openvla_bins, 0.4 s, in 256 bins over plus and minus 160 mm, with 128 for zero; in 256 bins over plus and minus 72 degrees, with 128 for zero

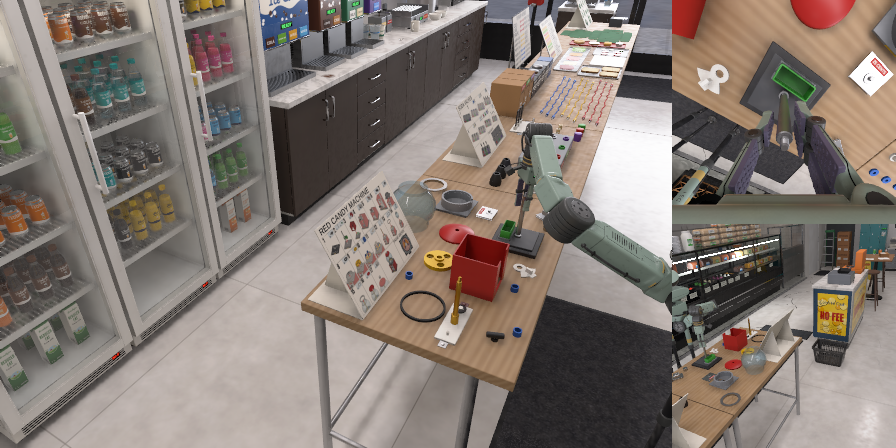R 629 -69 1657, 3 85 53, -6 -53 84, 26. Base. Camera 998, -3 -85 -53

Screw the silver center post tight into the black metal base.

128 128 128 128 124 126 15 128 128 128
